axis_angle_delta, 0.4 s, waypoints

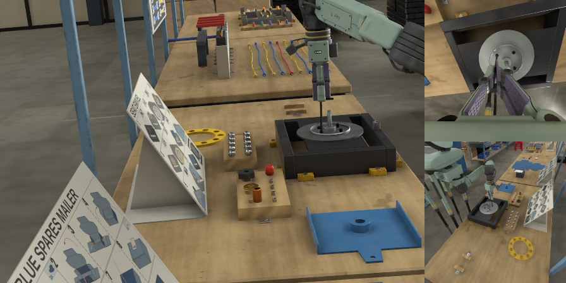R 563 -3 179, -1 3 -100, -18 -98 -3, 4. Base. Camera 797 1758 614, 4 -96 -29, -100 -1 -9

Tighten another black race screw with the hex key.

position: 0.4 0.1 0.0; rotation: 0.00 0.00 -1.00 50.6; gripper: 0.0
